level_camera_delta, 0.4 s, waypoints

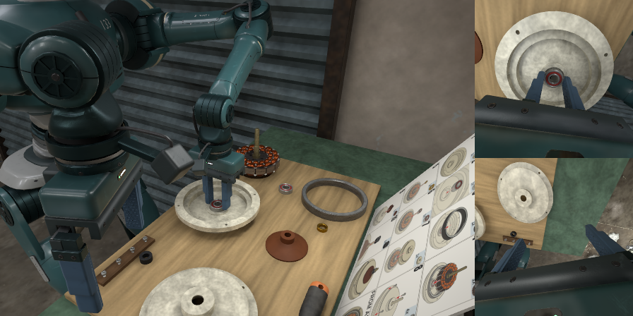R -134 279 278, -1 100 0, -9 -1 -100, 110. L -42 452 612, 1 100 0, -86 1 51, 33. Base. Camera 1318, 0 49 87, 100 0 0

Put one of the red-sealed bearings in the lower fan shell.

R500500500 L500508500500500500467
